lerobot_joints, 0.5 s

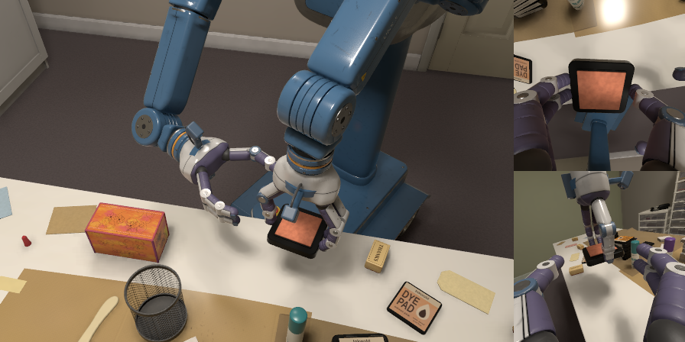R joints 103 -17 62 105 -82 -44, 618 153 144, 0 100 0, 99 0 -13, 97, tips 0 -57 146, 12 57 147, -12 56 147. L joints 133 3 80 -2 -53 105, 619 247 128, 0 -1 -100, 28 -96 1, 74, tips 0 47 145, 12 -44 146, -12 -44 146. Torso joints 616. Camera 985 462 684, -54 -44 -72, -65 76 1
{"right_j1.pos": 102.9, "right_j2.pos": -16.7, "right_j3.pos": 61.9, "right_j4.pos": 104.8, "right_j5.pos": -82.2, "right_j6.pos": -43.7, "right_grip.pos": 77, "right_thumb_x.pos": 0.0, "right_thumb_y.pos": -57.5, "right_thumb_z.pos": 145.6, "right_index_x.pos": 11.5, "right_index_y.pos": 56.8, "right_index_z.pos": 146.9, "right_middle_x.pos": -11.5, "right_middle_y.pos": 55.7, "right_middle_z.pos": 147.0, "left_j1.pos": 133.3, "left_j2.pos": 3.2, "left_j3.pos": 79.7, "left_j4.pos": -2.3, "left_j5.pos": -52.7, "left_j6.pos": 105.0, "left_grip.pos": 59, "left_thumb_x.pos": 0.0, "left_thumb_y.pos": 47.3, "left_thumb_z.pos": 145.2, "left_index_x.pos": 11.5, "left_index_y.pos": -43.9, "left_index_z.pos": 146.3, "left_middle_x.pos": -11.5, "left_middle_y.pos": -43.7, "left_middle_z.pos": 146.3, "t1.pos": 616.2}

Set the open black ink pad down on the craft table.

{"right_j1.pos": 102.9, "right_j2.pos": -16.8, "right_j3.pos": 61.9, "right_j4.pos": 104.8, "right_j5.pos": -82.2, "right_j6.pos": -43.7, "right_grip.pos": 77, "right_thumb_x.pos": 0.0, "right_thumb_y.pos": -57.3, "right_thumb_z.pos": 145.7, "right_index_x.pos": 11.5, "right_index_y.pos": 56.4, "right_index_z.pos": 147.0, "right_middle_x.pos": -11.5, "right_middle_y.pos": 56.1, "right_middle_z.pos": 146.9, "left_j1.pos": 123.0, "left_j2.pos": 4.5, "left_j3.pos": 79.6, "left_j4.pos": -3.8, "left_j5.pos": -42.5, "left_j6.pos": 118.0, "left_grip.pos": 46, "left_thumb_x.pos": 0.0, "left_thumb_y.pos": 23.8, "left_thumb_z.pos": 142.2, "left_index_x.pos": 11.5, "left_index_y.pos": -23.2, "left_index_z.pos": 143.4, "left_middle_x.pos": -11.5, "left_middle_y.pos": -23.1, "left_middle_z.pos": 143.4, "t1.pos": 616.3}
